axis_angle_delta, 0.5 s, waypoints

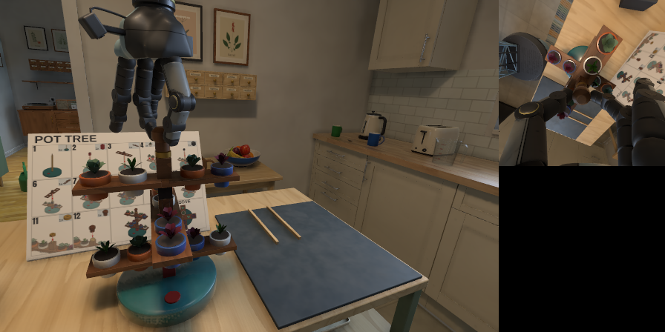R 707 251 327, -2 0 -100, 97 23 -2, 28, tips 0 -27 176, 30 103 173, 0 24 178, -30 95 176. Camera 285 389 399, 75 -59 -29, -60 -80 5

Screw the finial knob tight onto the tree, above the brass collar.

position: -0.1 0.0 0.0; rotation: -0.02 0.00 -1.00 53.0; gripper: 1.3; thumb: 0.0 1.3 -0.4; index: 0.0 0.5 -0.3; middle: 0.0 -1.6 -0.5; ring: 0.0 0.0 0.0
